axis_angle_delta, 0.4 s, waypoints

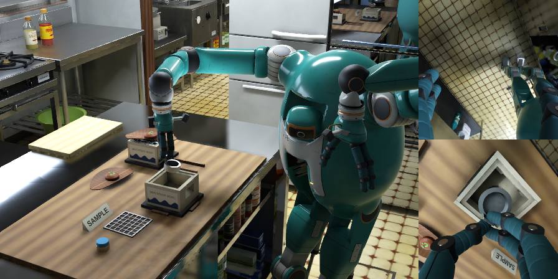R 492 -219 174, -1 2 -100, 20 98 1, 0, tips 0 -5 144, 12 6 146, -12 2 145. L 281 338 294, 0 0 -100, 0 -100 0, 126, tips 0 75 145, 12 -74 147, -12 -74 147. Base. Camera 1176 1169 896, -48 -78 -40, -85 52 -1

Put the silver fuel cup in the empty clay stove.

right position: 0.5 1.1 -1.0; rotation: 0.08 -0.22 0.97 1.4; thumb: 0.0 1.0 -0.5; index: 0.0 -1.2 -0.5; middle: 0.0 -0.6 -0.3
left position: 0.0 0.0 0.0
